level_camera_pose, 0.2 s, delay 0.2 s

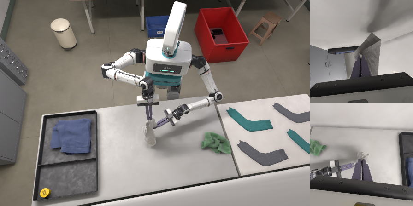R 39 1088 445, 11 90 -42, -99 8 -9, 4. L 83 1298 458, -85 28 -45, 47 0 -88, 3. Base. Camera 1429, 6 89 45, 100 -7 0
R510772361511590458401508491004 L521825365415528455547500412003 B500500500

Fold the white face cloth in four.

R509771363511589456401507490000 L528821367419539457546498411000
